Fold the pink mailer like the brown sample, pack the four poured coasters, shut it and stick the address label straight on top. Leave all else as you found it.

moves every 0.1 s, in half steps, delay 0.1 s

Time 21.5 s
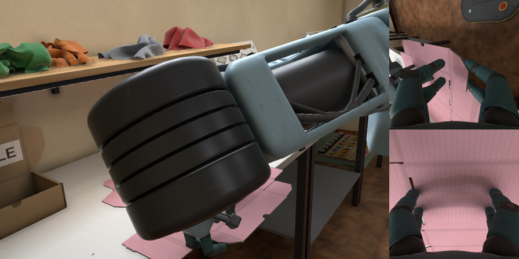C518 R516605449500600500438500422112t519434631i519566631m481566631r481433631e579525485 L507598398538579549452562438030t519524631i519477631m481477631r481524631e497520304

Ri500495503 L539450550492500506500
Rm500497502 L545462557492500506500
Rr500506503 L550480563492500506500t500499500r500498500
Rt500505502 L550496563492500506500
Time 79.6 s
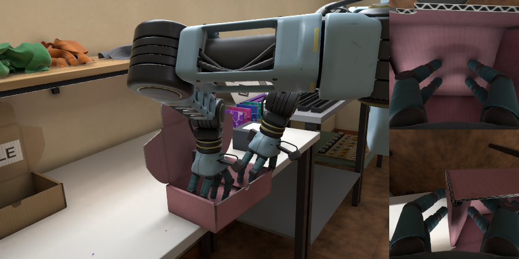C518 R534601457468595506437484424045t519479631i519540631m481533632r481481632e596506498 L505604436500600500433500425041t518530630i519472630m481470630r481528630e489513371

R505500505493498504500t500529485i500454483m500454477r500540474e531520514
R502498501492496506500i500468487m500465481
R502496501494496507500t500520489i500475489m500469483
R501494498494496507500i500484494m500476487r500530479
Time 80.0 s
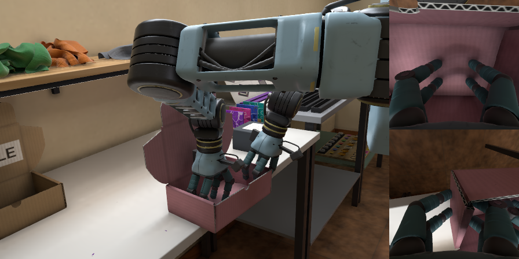C518 R535601458466594502438479424004t519493626i519513626m481512627r481492627e601509500 L505604436500600500433500425043t518532631i519473630m481471630r481530631e489513371

R500494500495498505500t500515492r500528480
hold
Rt500514492i500485493m500476486
Ri500484493
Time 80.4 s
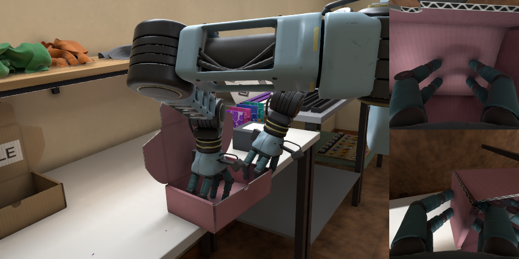C518 R535601458464593500439476424004t519494626i519514627m481513628r481493627e603510501 L505604436500600500434500425044t518532631i519472630m481471630r481530631e489513371

R501494498499500502500
hold
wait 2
R498500499 L507490496500502500500
R498502499 L516460496500504500500t500493500i500505501m500504501r500493500
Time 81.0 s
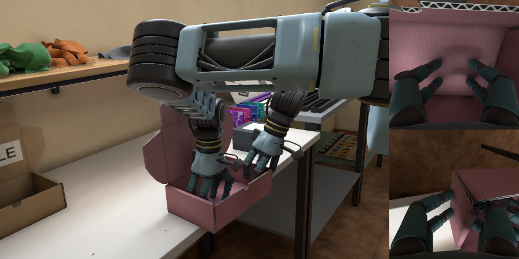C518 R535601458463593500440476424004t519494626i519514627m481513628r481493627e604510502 L505604436500600500433500425044t518532631i519472630m481471630r481530631e489513371

R498506499 L516418496t500484497i500519496m500518496r500479495
R500508500t500511494i500487494m500478488r500525483 L510382501502502501500t500475492i500534487m500534488r500465487
R492508506t500506497i500496498m500487494r500517489 L496374524512498503500t500471487i500541478m500541478r500459478e497442481
R476504519500498500500 L484384552524494502500t500501503i500497504m500498504r500503504e500452485
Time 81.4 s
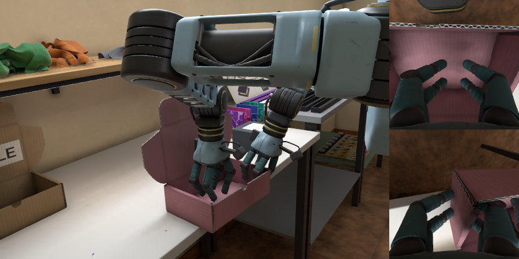C518 R534602459463593499440475424004t519494626i519514627m481513628r481493627e604511502 L507594436500600500432500426014t518517628i519486627m481485627r481514627e488508368

R460504533500496500500m500486494 L470416581547484488500t500510506i500487508m500490506r500510506e492484469
R445502543500494500500t500506497i500492497m500483492r500518489 L461448601568474468500t500498502i500502502m500506500r500494500
R437502552500492500500i500491497e485508496 L454470612585468454500t500502502i500492504m500494503r500506503
R434502553500492500500t500508496i500487495m500479490r500521487e483516495 L453480616592466450500t500494498i500507498m500508498r500493498
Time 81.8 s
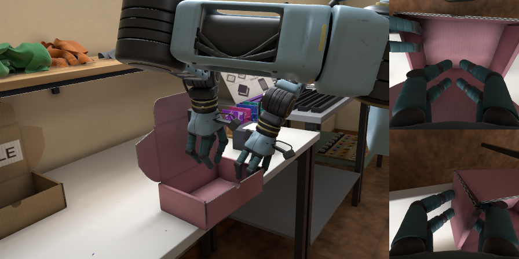C518 R529602463463593499441475423005t519495626i519516627m481515628r481494626e602510501 L504580448504598520438519424009t518515630i519490629m481489629r481511628e487504364

R444502547500492500500t500511494i500483492m500475486r500524483e485514496 L469490616582468457500t500504502i500491503m500492503r500509503
R457502538t500512493i500481491m500473485r500525482 L496500617564474467500
R472502526499496502500 L530518615543484478500
Rt500511494 L554536607
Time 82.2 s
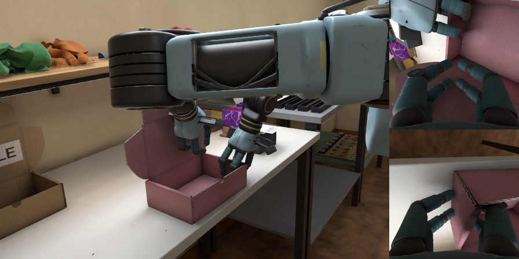C518 R520602470463593497444476421004t519495626i519515627m481515628r481495626e600512500 L499577467519577561460563433011t518515630i519488630m481488630r481512630e485516359

L552544576512496495500e529536570
L534544542
L517542515
Rt500508496i500486494m500479490r500519488 L506538502
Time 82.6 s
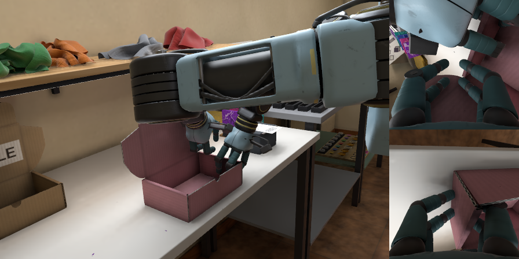C518 R518602472463593496445475420004t519495625i519515627m481515628r481495626e599512500 L506583481521570569466571438016t518516631i519484631m481484631r481516631e489523370

Rt500503498i500495498m500493497r500507496 L501534496
Rt500499500i500501500m500501500r500499500 L501530496
Rt500497500i500503500m500503500r500497500 L501528498t500507502
R501500498t500496500i500504500m500504500r500497500 L502524501t500510503r500505502
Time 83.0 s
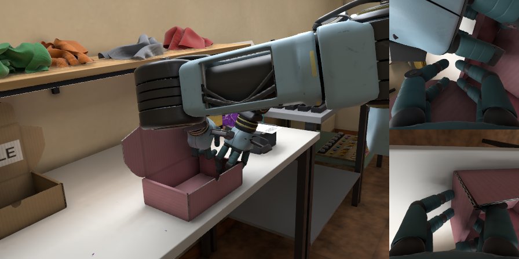C518 R518602472463593497445475420006t519494626i519516627m481515628r481493627e599512500 L506586481521569569466572439008t518508628i519484631m481484631r481512629e490525371

Lt501514505r500507503
Rr500498500 Lt501517506r500509504
Ri500498500m500498500 Lt501519506r500511504
Ri500495500m500497500 L502516501t500521507r500512504
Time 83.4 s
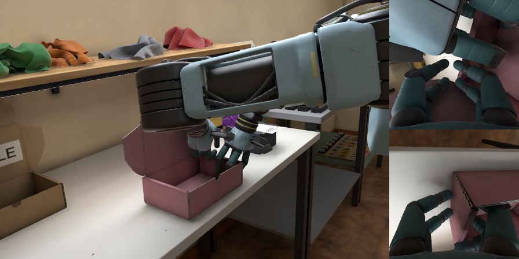C518 R518602472463593497445475420013t519490626i519520627m481519628r481490627e599512500 L506587481521569570467572439006t519506627i519484631m481484631r481510629e491526371

Rt500498501i500496500r500498500 L502500501t500523507r500513504
Rt500493503i500501502m500502502r500493503 L502480499t500525507r500514505
Rt500492503i500503502r500492503 L500460494t501525506r500513504
Ri500503502 L491446485t501528503i500494500m500494500r500516502e486464482
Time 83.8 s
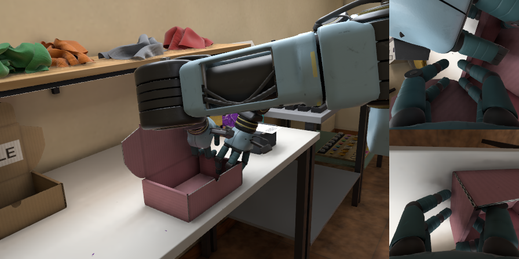C518 R518602472463593496445475420016t519486628i519518628m481518629r481486628e599512500 L506585482521569569467572439015t518515631i519484631m481484631r481518632e490525371

Rt500497501 L471440459t500536498i500483500m500482500r500520499
R503492497 L455444434t500543491i500472500m500471500r500523497
R502460494 L447450418501502502500t500531494i500464500m500464500r500528498
R502422492501500498500t500498501i500501500m500501500r500498500 L450458416502508509500t500516499i500465500m500465500r500528499
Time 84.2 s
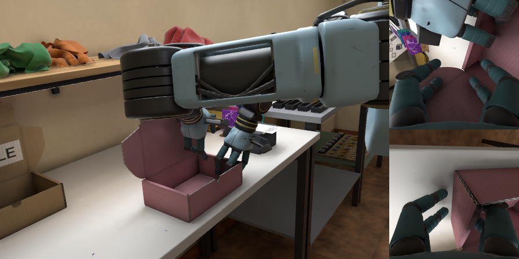C518 R518602472463593496445475420022t519482629i519520630m481520630r481482630e599512500 L501576476521569569467572439077t519559629i519465631m481465632r481540632e487520365

R502392494498500493500t500497502i500502501m500502501r500497501e512444501 L471462428504522524500t500502503
R505380503498502485500t500496502 L498464444508538541500t499496503r500511499
R530396537513506481500t500502500i500494499m500494499r500506499 L521464458511550553500
R556418577532510481500t500501501i500498501m500499501r500500501 L533466467513554559500e496472476
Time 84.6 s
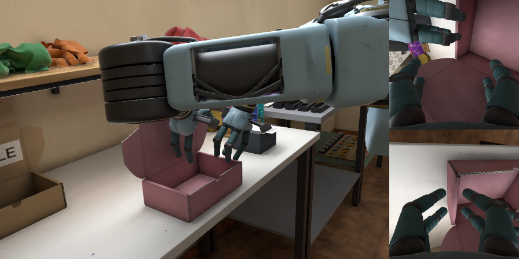C518 R518586472467594497444477421027t519479631i519522630m481521631r481480630e602505500 L497570465519570569449567446112t519566630i519436631m481436631r481564631e484517353

R567438613542510488500t500506498i500492498m500492498r500508498 L539466471513556561500
R559448636541510494500t500499500i500501501m500502501r500497501e562462508 L543464472512556563500
R535456650531506502500i500502501 L543464472512558563500
R510464658523504506500t500497501r500496501 L542466474513558561500
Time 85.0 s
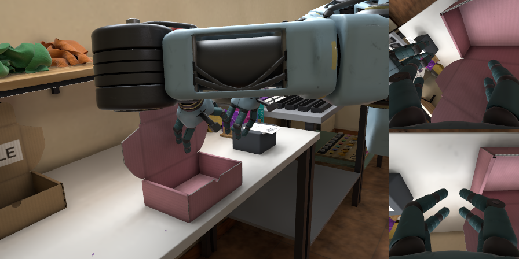C518 R527576490472595517439496421019t519482630i519517630m481517630r481483630e610497502 L503565460516571569417547471112t518564631i519435631m481435631r481564631e484512348

R482480663516502508500 L540466473513558561500
R462492666514500510500 L540466473513556559500
R450502665511500511500e469526500 L535470476512550555500
R445506661510498511500 L530474479511542546500
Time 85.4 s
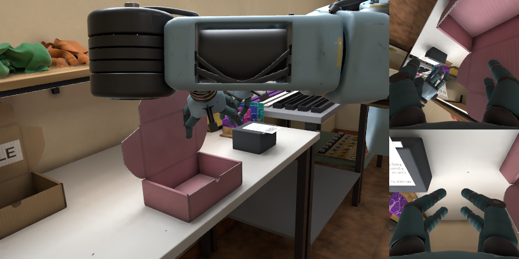C518 R524573515468592524438500421024t519480631i519520631m481520631r481480631e615497503 L509560456514571569401517503112t518564631i519435631m481435631r481564631e484508345

R450508644510498511500 L523484485506528531500
R458506619508498508500
R473504580
R486502544505500505500
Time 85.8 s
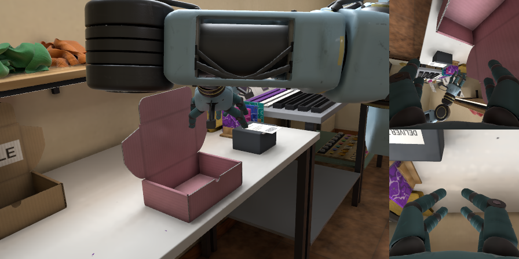C518 R516574537464589527439500421024t519480631i519520631m481520631r481480631e608503502 L512557454512571569402500518112t518564631i519435631m481435631r481564631e484506343

hold
hold
hold
hold
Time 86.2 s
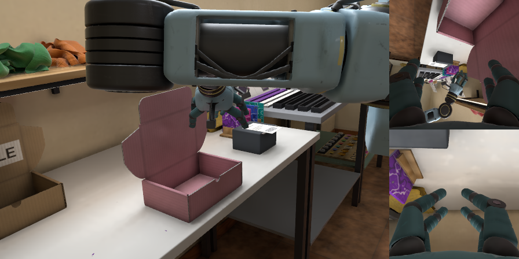C518 R515574541462588528439499421024t519480631i519520631m481520631r481480631e606505502 L512557454513571569402499518112t518564631i519435631m481435631r481564631e484506343

hold
hold
L501498496
R503498497 L502498492
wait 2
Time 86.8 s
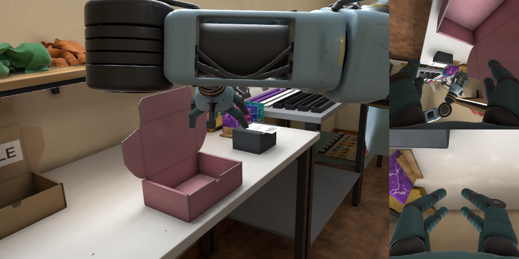C518 R515574541462588528439500421024t519480631i519520631m481520631r481480631e606505502 L512557454513571569402500518112t518564631i519435631m481435631r481564631e484506343

hold
hold
B500498500
B500490500
B500476500
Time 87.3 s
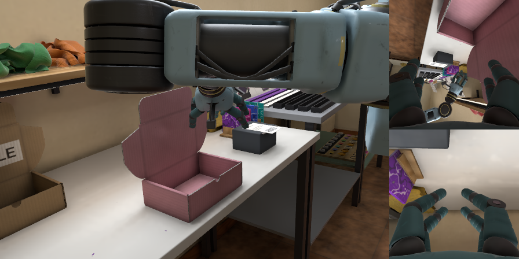C518 R515574541463588528439500421024t519480631i519520631m481520631r481480631e606505502 L512557454513571570402500518112t518564631i519435631m481435631r481564631e484506343

R507500504500500500500 B500462500
B499452500
B499447500
B499447500
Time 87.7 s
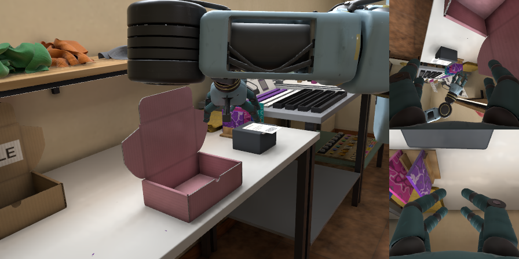C518 R527574555463588528439500421024t519480631i519520631m481520631r481480631e616505514 L523557468513571569402500518112t518564631i519435631m481435631r481564631e493506355

B500453500
B500462500
B500474499
B500488500
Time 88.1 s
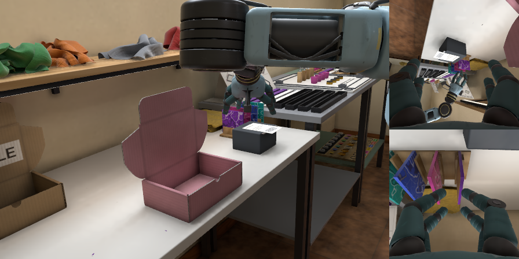C518 R539574571462588528439500421024t519480631i519520631m481520631r481480631e629504530 L536557483512571569402499518112t518564631i519435631m481435631r481564631e506506370

hold
hold
hold
hold
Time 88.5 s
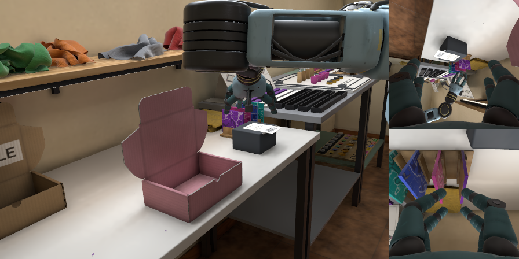C518 R539574571463588529439500421024t519480631i519520631m481520631r481480631e630504532 L536557483513571570402500518112t518564631i519435631m481435631r481564631e508506372

hold
hold
hold
hold
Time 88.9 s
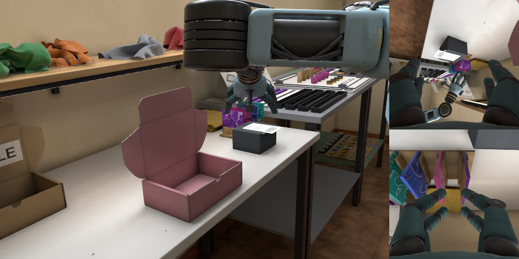C518 R540574572463588528439500421024t519480631i519520631m481520631r481480631e630505532 L536557484513571569402500518112t518564631i519435631m481435631r481564631e508506373

R501498496
hold
hold
R486508482500504500500
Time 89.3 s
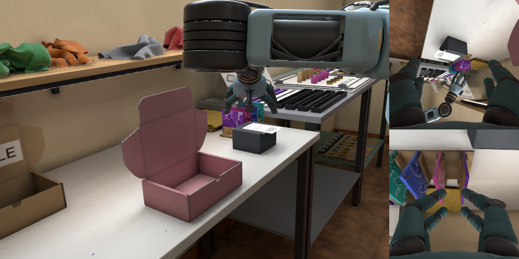C518 R539574571463588529439500421024t519480631i519520631m481520631r481480631e630504532 L536557484513571569402500518112t518564631i519435631m481435631r481564631e508506373

R473518468500508500500
R471532468
R480540480
R489546495
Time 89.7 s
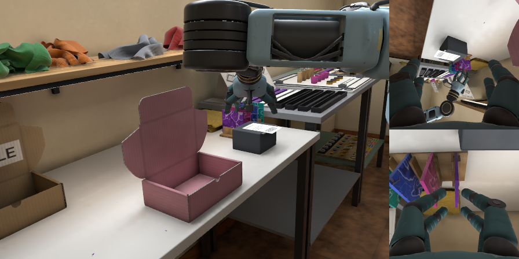C518 R536577568464588530437500423024t519480631i519520631m481520631r481480631e627505531 L536557484513571569402500518112t518564631i519435631m481435631r481564631e508506373

R496548501t500505500i500495500m500495500r500504500
R498538501
R498526499t500505500i500495500m500495500
R498516499t500505500i500495500m500495500r500504500
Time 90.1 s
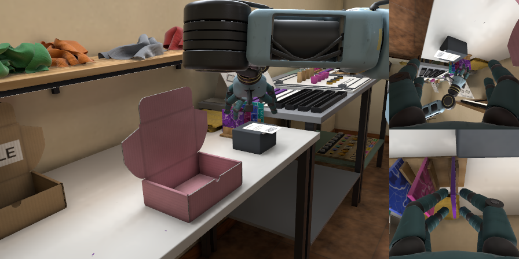C518 R535585568464588530436500423016t519484631i519516631m481516631r481483631e624509530 L536557484513571569402500518112t518564631i519435631m481435631r481564631e508506373

R500510500t500505500i500495500m500495500r500504500
R500510500t500505500i500495500m500495500r500504500
R501508498t500505500i500495500m500495500r500504500
Rt500505500i500495500m500495500r500504500
